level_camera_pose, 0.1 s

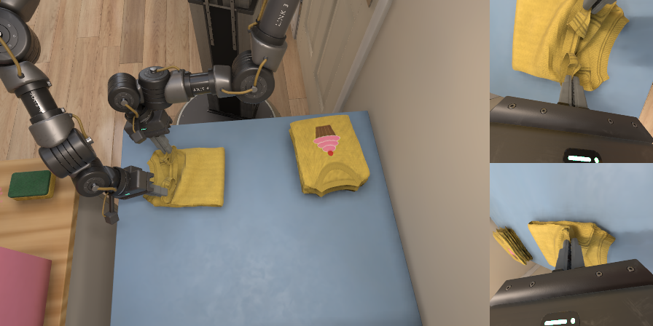R -234 881 295, 57 82 8, -82 57 -1, 3. L -231 879 423, 32 91 -28, -95 32 -2, 2. Camera 1687, -1 92 40, 100 1 0
R442720324557582508418557499003 L442720356532591472405532498002

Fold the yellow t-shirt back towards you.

R442720324557582508418557499001 L442720356532591472405532498000
